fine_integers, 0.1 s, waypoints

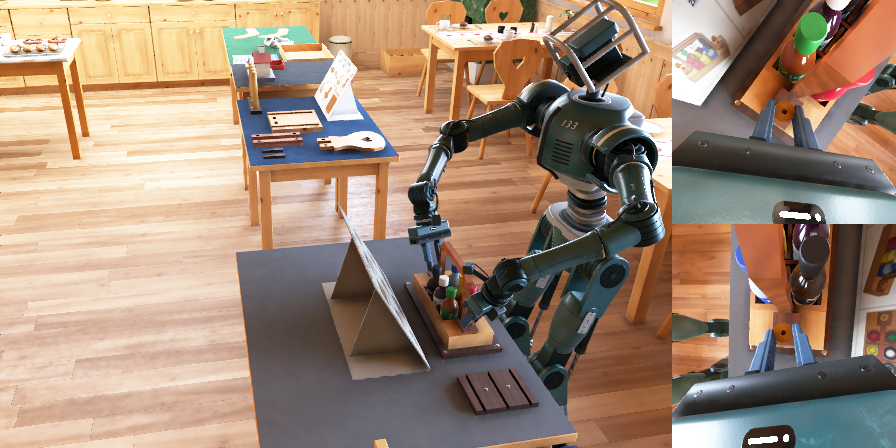R 501 133 935, -13 46 -88, 97 25 -1, 24. L 499 385 929, 20 -43 -88, -91 -41 0, 25. Base. Camera 1097 1603 1904, -18 -86 -47, -98 20 1
50123,13341,93466,-16694,-21443,-4081,2437,49942,38527,92908,23668,-15315,5961,2487,0,0,0

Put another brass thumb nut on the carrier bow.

50121,13350,93466,-17856,-20636,-4376,0,49953,38521,92816,22708,-16428,5726,0,5,4,5
